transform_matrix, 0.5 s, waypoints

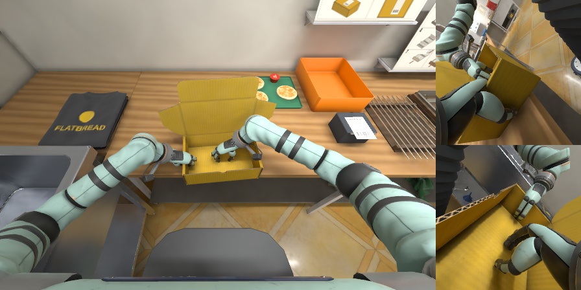R 434 -25 835, 0 1 -100, -2 100 1, 29, tips 14 20 104, 17 61 105, 4 62 105. L 410 121 840, 25 2 -97, -11 99 -1, 6, tips 12 -33 104, 17 -51 104, 3 -52 104. Base. Head 0 52. Camera 94 1 1427, 57 0 -82, 0 -100 0
right matrix: -1.000 -0.016 0.005 0.434 -0.016 1.000 0.008 -0.025 -0.005 0.007 -1.000 0.835; gripper: 0.029; thumb: 0.014 0.020 0.104; index: 0.017 0.061 0.105; middle: 0.004 0.062 0.105
left matrix: -0.961 -0.106 0.254 0.410 -0.103 0.994 0.022 0.121 -0.255 -0.006 -0.967 0.840; gripper: 0.006; thumb: 0.012 -0.033 0.104; index: 0.017 -0.051 0.104; middle: 0.003 -0.052 0.104
base: 0.000 0.000 0.000
head: -0.002 0.906

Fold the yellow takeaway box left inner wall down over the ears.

right matrix: -1.000 -0.022 0.002 0.433 -0.022 1.000 -0.002 -0.028 -0.002 -0.002 -1.000 0.825; gripper: 0.047; thumb: 0.007 0.004 0.104; index: 0.019 0.066 0.105; middle: 0.004 0.064 0.106
left matrix: -0.959 -0.104 0.262 0.410 -0.101 0.995 0.027 0.122 -0.263 -0.001 -0.965 0.828; gripper: 0.000; thumb: 0.014 -0.042 0.100; index: 0.017 -0.048 0.103
